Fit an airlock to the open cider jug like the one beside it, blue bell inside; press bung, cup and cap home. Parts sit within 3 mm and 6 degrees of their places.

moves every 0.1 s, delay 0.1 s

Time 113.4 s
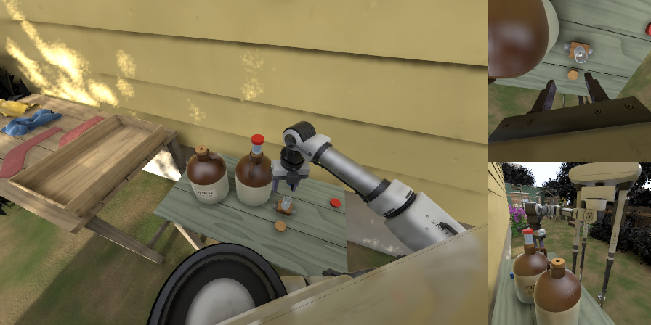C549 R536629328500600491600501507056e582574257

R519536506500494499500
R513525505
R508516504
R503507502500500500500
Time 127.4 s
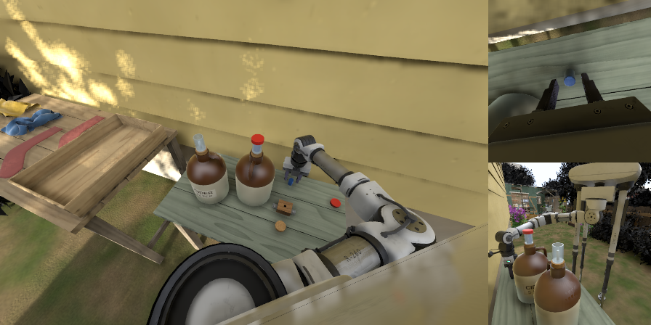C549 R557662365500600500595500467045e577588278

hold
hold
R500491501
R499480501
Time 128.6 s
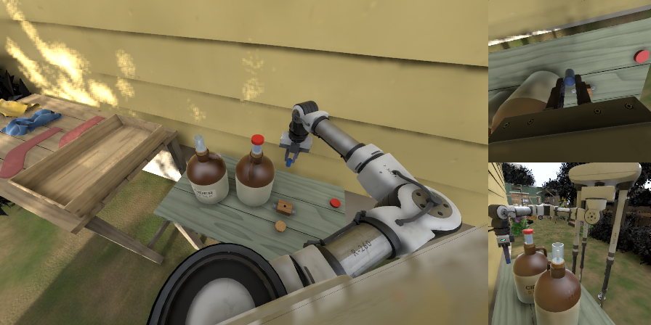C549 R545625368500600501595500468021e575569284

R466454508500499500500
R464456507
R461458506500499500500
R459460504
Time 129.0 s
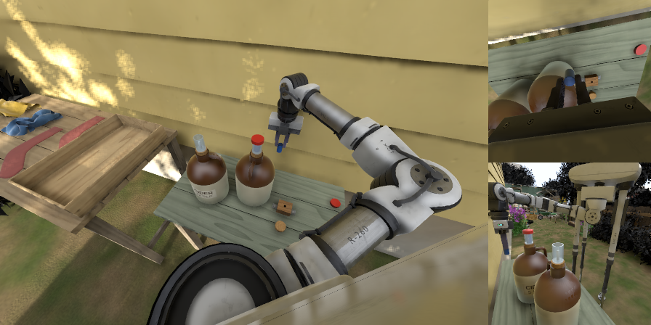C549 R533608371500600501595500470021e571561289

R455463503499499500500
R453466501
R451469499500499500500
R450472496
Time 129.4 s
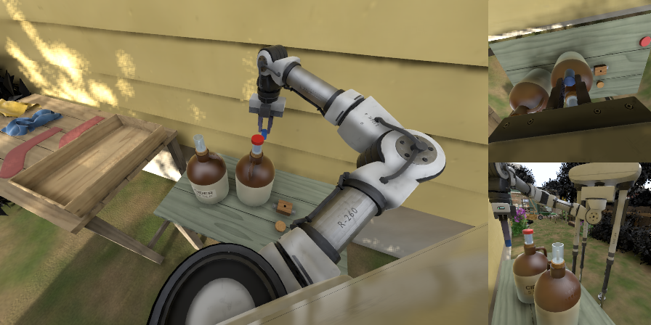C549 R512591372500600500596500471021e560551300

R449475493500499500500
R448478491
R447481489500499500500
R446483486
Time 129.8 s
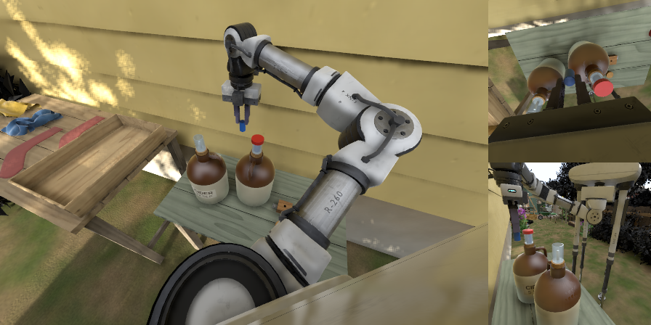C549 R494582370500600500596500472021e553546305

R446486482
R448487481
R454490481e476486509
R461492482
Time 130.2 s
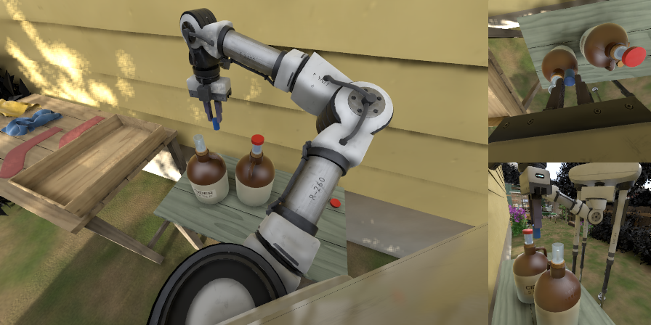C549 R472576363501600500596500472021e543540312

R473495487
R483497492
R493499497
hold
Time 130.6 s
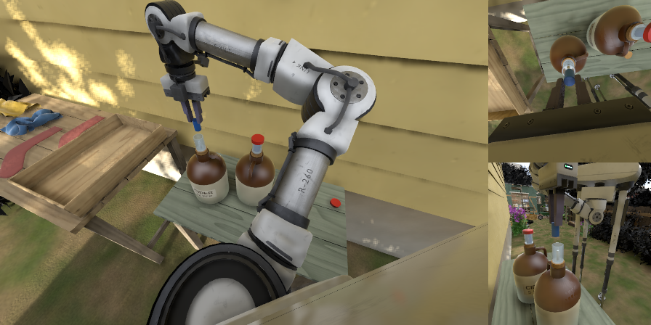C549 R459573357500600500596500472021e536536314

R500500500
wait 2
R500506499500500501500
R500513498
R500517498
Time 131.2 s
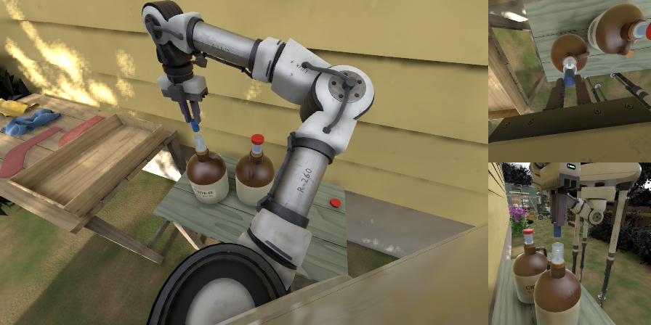C549 R458573357500600500596500472021e536536314

R500517499
R500516499
R500515499
R500514500
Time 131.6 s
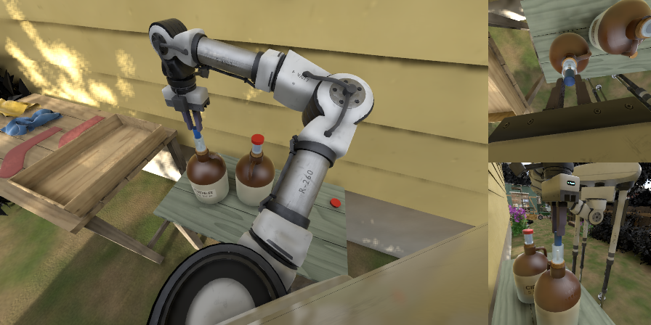C549 R459581356500600500596501472021e538540315

R500514500
R500512500
R500509500
R500505500
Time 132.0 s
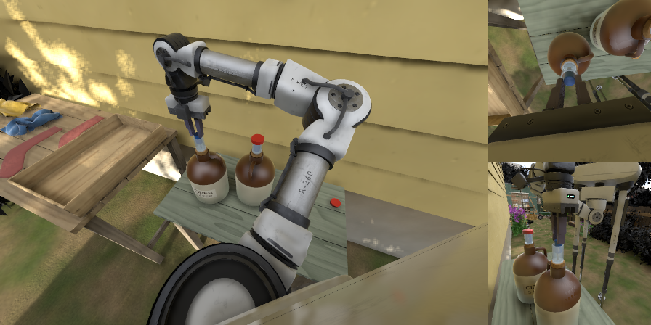C549 R459586356500600500596501472021e539542316

hold
hold
hold
R500500500500500500505
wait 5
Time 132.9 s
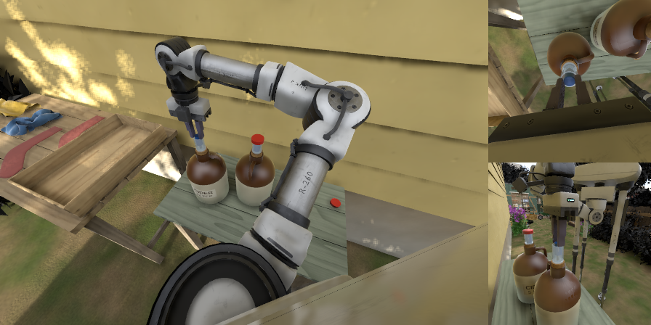C549 R459587356499600500596501472021e539542316

hold
hold
hold
hold
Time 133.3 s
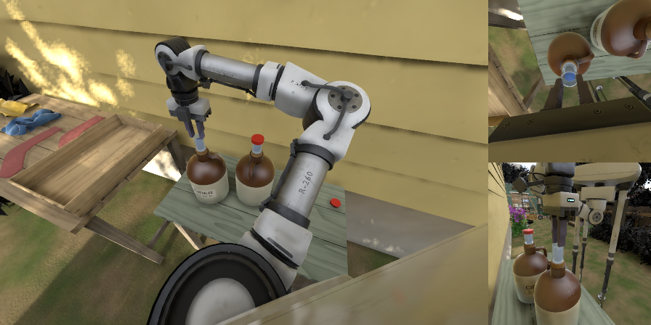C549 R459587356499600500596501472026e539542316

hold
hold
R501493500
R504487501
R518483504500501500500
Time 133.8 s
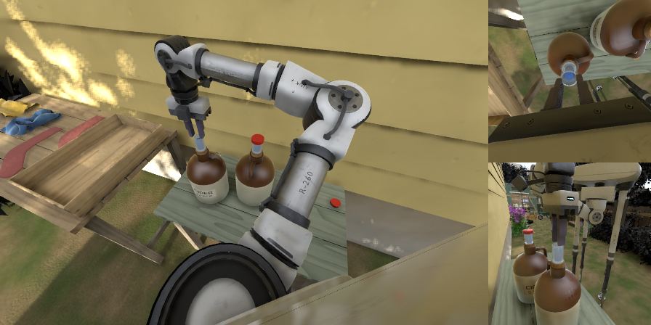C549 R459585356500600500596501472026e539541315

R534483507499503500538
R548485509499505500500
R554488510499506500500e528499476
R557491510499507500500e528501475
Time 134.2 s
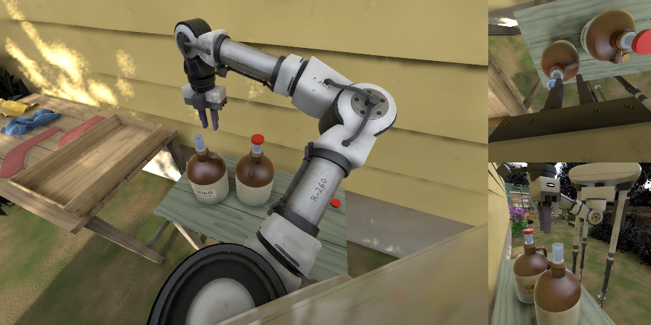C549 R476579359499600499594501467026e548541308

R559494508499508500500e526503476
R559499507498508500500e525506476
R559504506498508500500
R558509504499508500500
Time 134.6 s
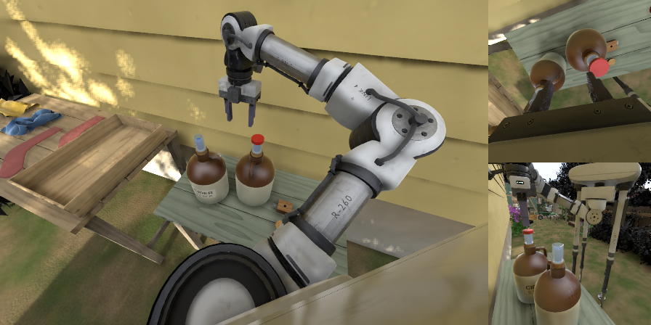C549 R501578362498600497590500456064e558543298

R557513502499509500500
R555518499499509500500
R553524498499508500500
R551529496499507501500
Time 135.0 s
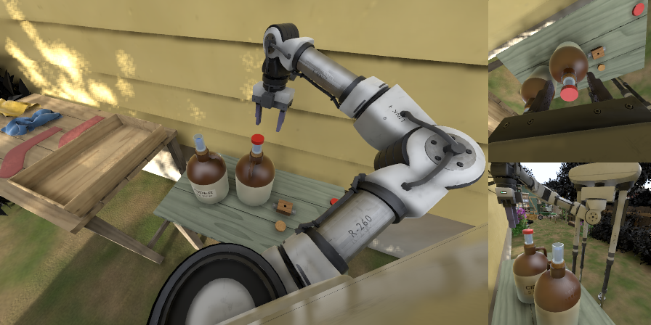C549 R521583363497600496585500447064e565547291

R549532494499507501500
R546535491499507500500
R543537490499506500500
R541540489499505500500
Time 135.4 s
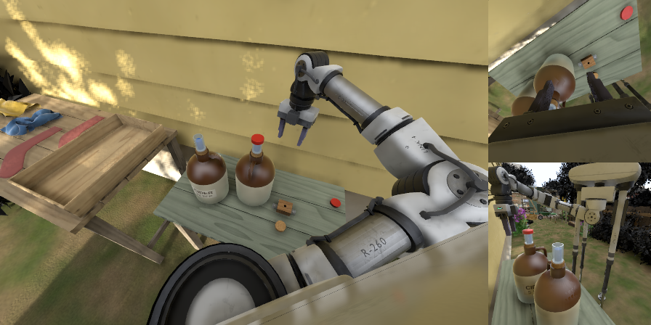C549 R541597360496600495579500439064e573556281

R540542488
R538543487500501500500
R537543486
R537543485
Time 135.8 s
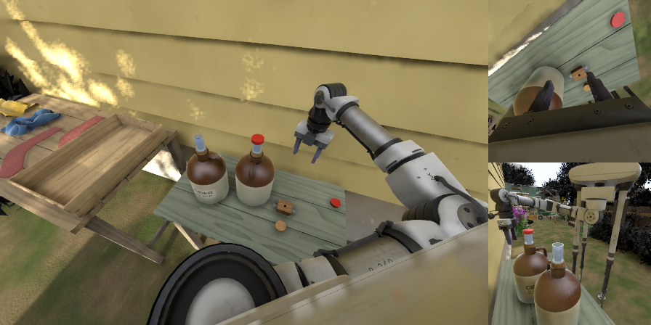C549 R557614355495600495577500436064e579565272

R537543485
R538542485
R538542484
R539541484
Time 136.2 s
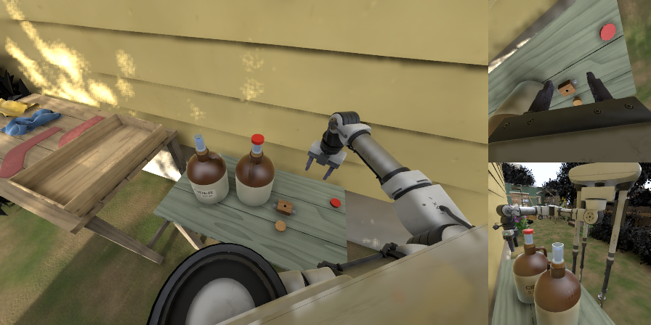C549 R573632349495600495577500436064e581574263

R539540484
R541539485
R542537485
R539533486
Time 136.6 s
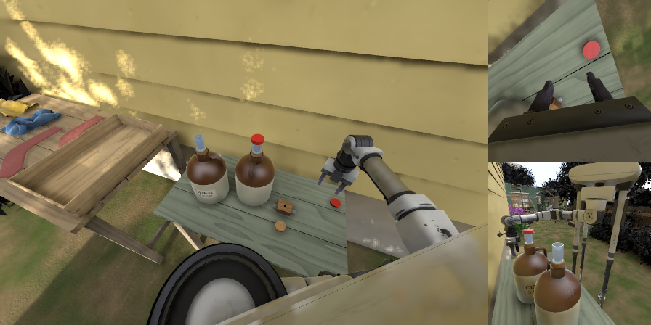C549 R590648342495600495576500436064e582582256

R534527488
R524518492
R516511495
R507505498
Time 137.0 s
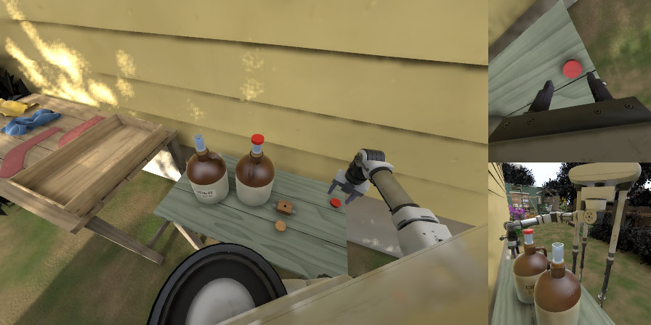C549 R602658338496600495576500436064e582587254

hold
R500500500500500500500
hold
hold
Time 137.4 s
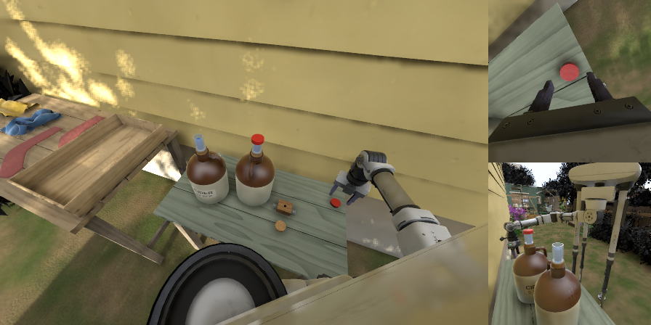C549 R604659337496600495576500436064e582588254

hold
R500507501
R500515501
R500520500
R500519500
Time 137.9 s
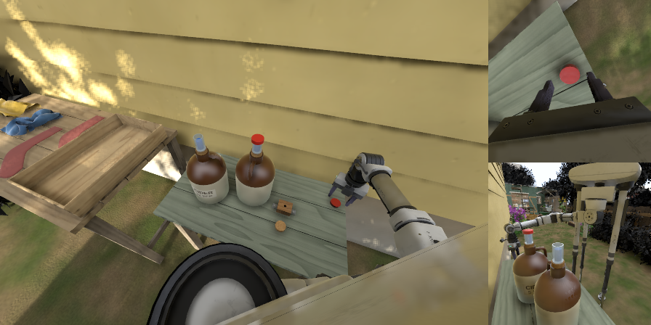C549 R604663337496600495576500436064e582589255

R499515500
R499511500500500500475
R500506499
R500504500
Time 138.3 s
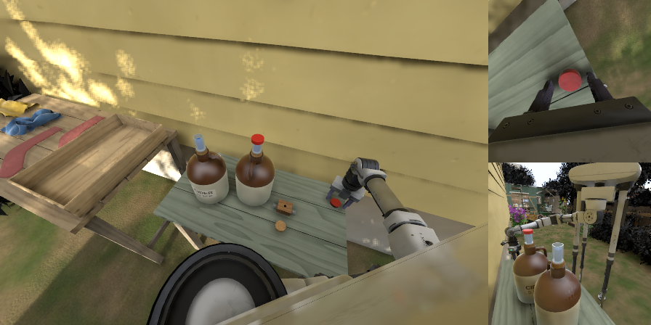C549 R603669337496600495576500435064e581592256

R500501500
hold
hold
R500500500
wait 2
R496493501
R490485504
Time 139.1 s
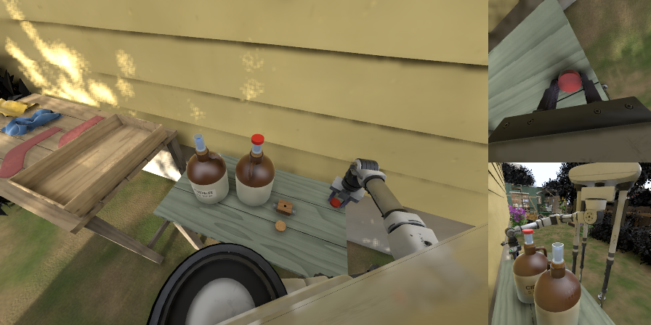C549 R603669337496600495576500435042e581593256

R479474509
R468466513
R461462516
R459461517
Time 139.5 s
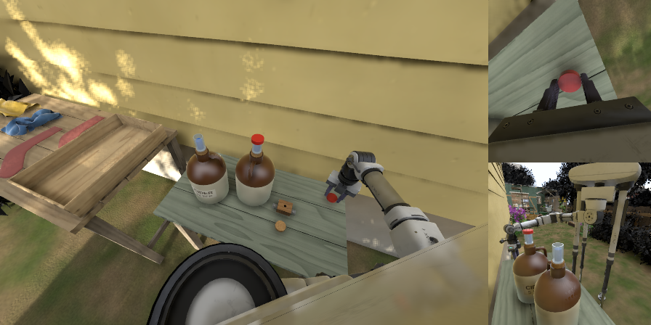C549 R595660341496600495576500435042e582588256

R459462518
R459463518
R459463518
R459463519
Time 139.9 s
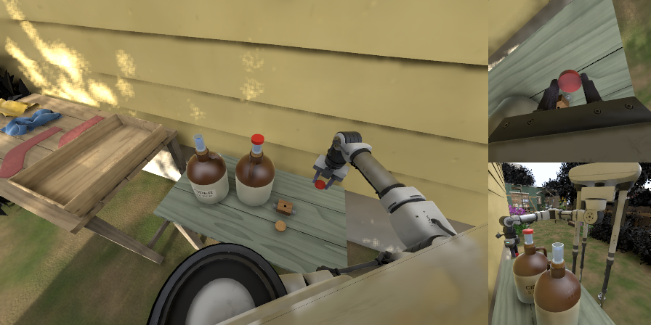C549 R578644348496600495576500436042e582580261

R459463519500500500500
R458464519
R458464519e492486526
R458464519
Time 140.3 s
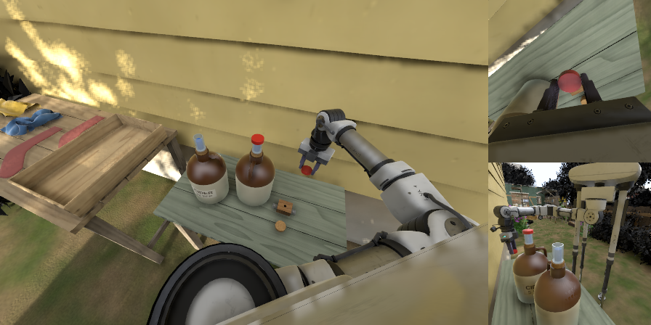C549 R561629356496600495577500436042e580573270

R458465518
R458465518
R457466518
R456466518
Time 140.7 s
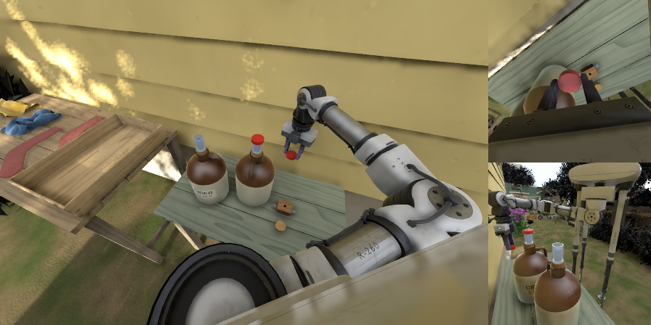C549 R544614363496600495577500436042e575566282

R455467517
R454468515
R453469513
R451470512
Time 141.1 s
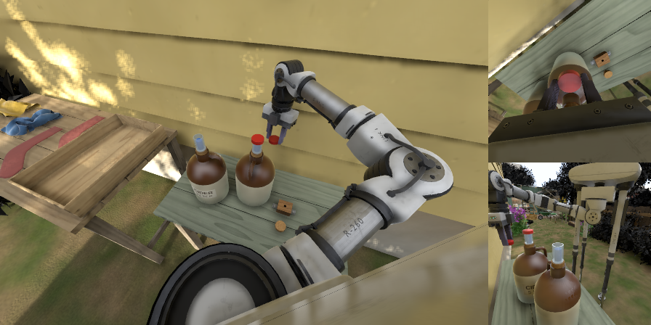C549 R525601370496600495577500436042e567558294

R449472508
R448475504
R447477499
R446479494500501500500
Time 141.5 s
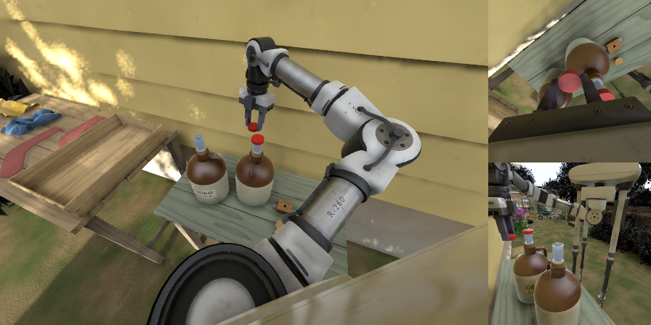C549 R504589373495600495577500436042e557552304

R446484488
R446487483
R447491478
R449493475e480487509
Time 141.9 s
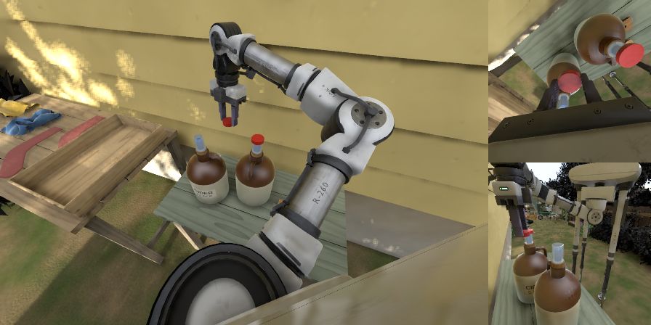C549 R482582369496600495576500435042e547546311

R455496475
R463497477
R474498483
R483499489
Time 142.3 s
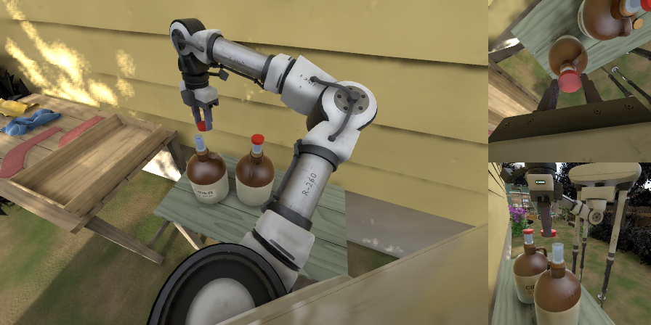C549 R463580359496600495576500435042e540542315

R493500495
R498500498
hold
hold
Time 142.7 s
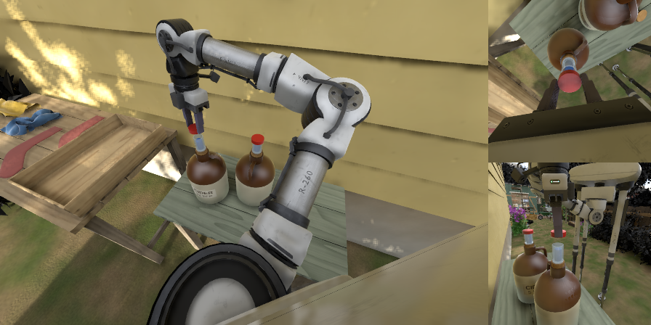C549 R459579356495600494576500435042e538541316

R500500500
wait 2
R500505500
R500509501501500500500
R500514501
R500515501
R500514500
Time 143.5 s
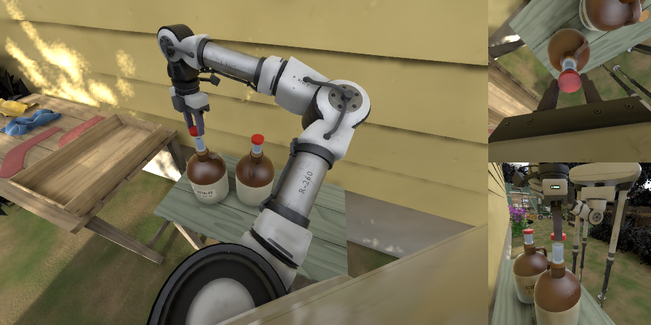C549 R459583356495600495576500435042e538542316

R500512500
R500509500
R500506500
R500503500
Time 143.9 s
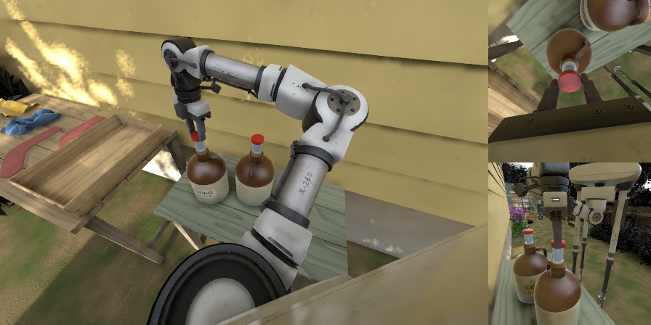C549 R459588357496600495576500435042e539544316

hold
hold
R499501500500499500510
R499501500500500500506
R500501500500500500500
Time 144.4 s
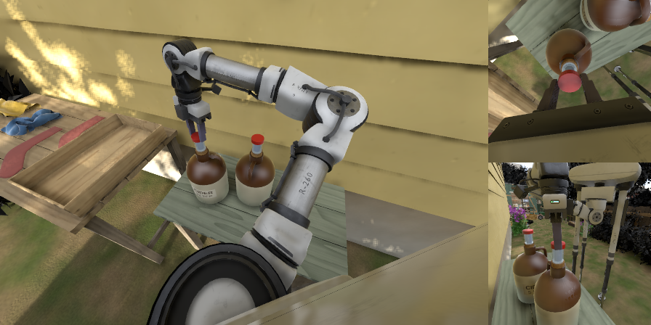C549 R459588357495600495576500436042e539545317

hold
hold
hold
R500497500501500499500
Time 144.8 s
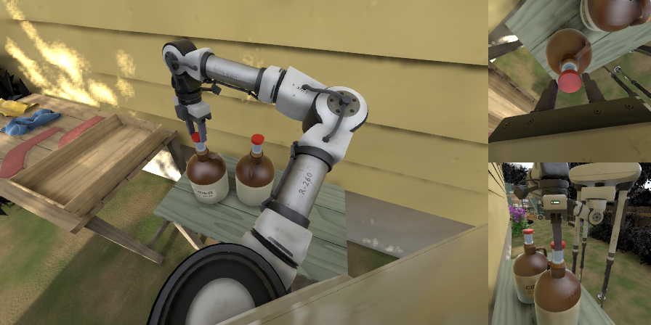C549 R459589357495600495576500436048e539545317

R500493500502500498500
R499491500503500498500
R499492500503500497500
R500494500503500497476
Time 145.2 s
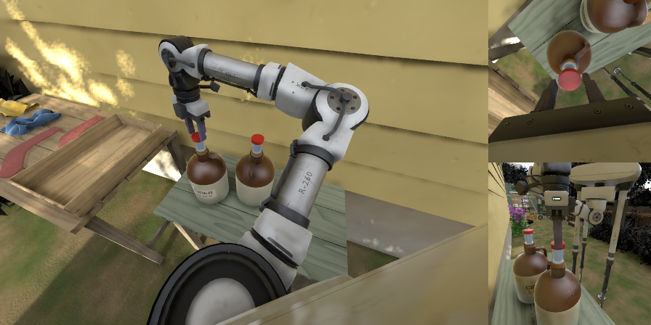C549 R459586357498600498576501436048e538542316

R500496500
hold
hold
hold
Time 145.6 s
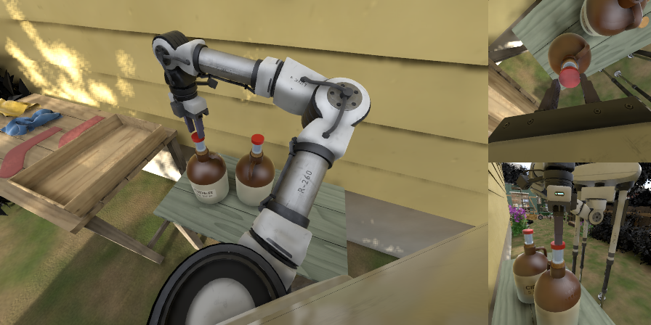C549 R459585357500600500576500436031e538541316

hold
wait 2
R500504499
R500509499
R500515500
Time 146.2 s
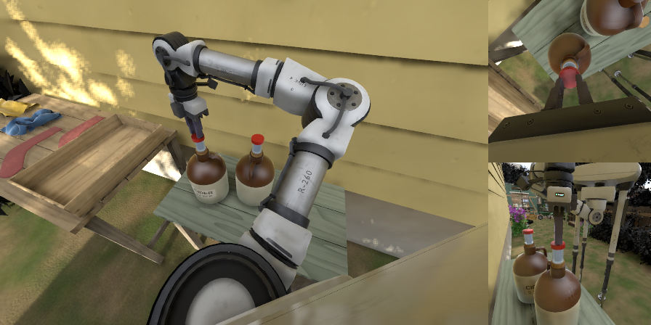C549 R458586356500600500576500436024e538541316

R500517500
R500519501
hold
hold
R500510501
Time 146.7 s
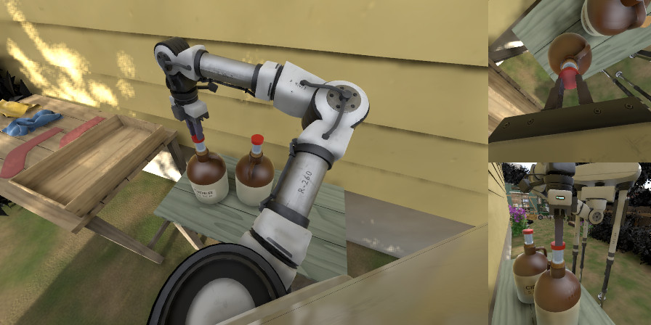C549 R458587357500600501576501435024e538542317

R500501500
R501488498
R503476491500500500540
R508476476500500500540e512485484
